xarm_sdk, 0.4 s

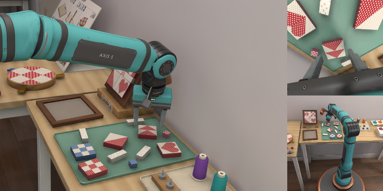R 538 347 50, 1 20 -98, -100 9 1, 66. Camera 366 -694 635, 13 90 -43, 99 -10 9
arm.set_servo_cartesian([537.8, 347.3, 49.6, 179.7, 11.8, -95.4])
arm.set_gripper_position(507)

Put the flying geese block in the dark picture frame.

arm.set_servo_cartesian([537.7, 348.1, 31.8, 180.1, 12.0, -95.8])
